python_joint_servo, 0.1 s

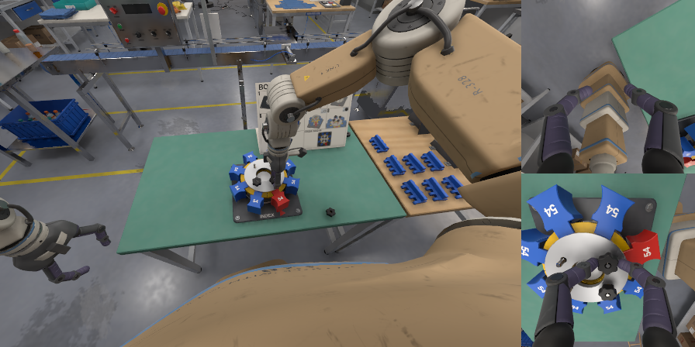R joints 105 12 -129 95 -54 11 4, 396 -168 113, -1 0 -100, -98 21 1, 27, tips 0 -22 146, 0 22 146. L joints 107 59 -116 130 -75 -2 -55, 289 347 153, 0 0 -100, 83 -56 0, 47, tips 0 32 146, 0 -32 146. Torso joints 582. Base. Head -17 54. Camera 87 -20 621, 55 -17 -82, -30 -95 0
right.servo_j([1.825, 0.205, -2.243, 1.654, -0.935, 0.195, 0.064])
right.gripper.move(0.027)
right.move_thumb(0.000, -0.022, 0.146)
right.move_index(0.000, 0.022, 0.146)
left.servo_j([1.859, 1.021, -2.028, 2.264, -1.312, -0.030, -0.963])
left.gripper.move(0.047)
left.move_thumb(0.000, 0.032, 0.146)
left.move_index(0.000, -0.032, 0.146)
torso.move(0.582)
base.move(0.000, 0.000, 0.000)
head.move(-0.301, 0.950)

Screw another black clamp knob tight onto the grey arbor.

right.servo_j([1.825, 0.205, -2.245, 1.652, -0.932, 0.196, 0.063])
right.gripper.move(0.010)
right.move_thumb(0.000, 0.012, 0.128)
right.move_index(0.000, -0.024, 0.118)
left.gripper.move(0.048)
head.move(-0.299, 0.950)
